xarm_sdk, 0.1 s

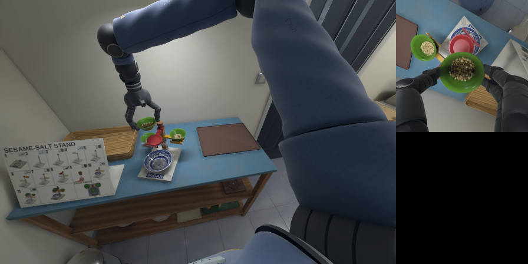R 742 10 307, 3 -3 -100, -18 98 -3, 83, tips 0 -56 177, 15 49 178, -15 49 178. Base. Head -22 40. Camera 135 -34 703, 71 -28 -64, -37 -93 0
arm.set_servo_cartesian([742.3, 9.5, 307.1, -178.3, 1.2, -169.4])
arm.set_gripper_position(462)
arm.move_thumb(0.0, -56.1, 176.7)
arm.move_index(15.2, 49.3, 177.8)
arm.move_middle(-15.2, 49.1, 177.9)
base.move(0.0, 0.0, 0.0)
head.move(-21.6, 39.8)

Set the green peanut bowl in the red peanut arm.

arm.set_servo_cartesian([710.3, -2.6, 295.8, -179.3, 0.4, -180.5])
arm.set_gripper_position(379)
arm.move_thumb(0.0, -46.4, 176.2)
arm.move_index(15.2, 40.4, 177.1)
arm.move_middle(-15.2, 40.1, 177.2)
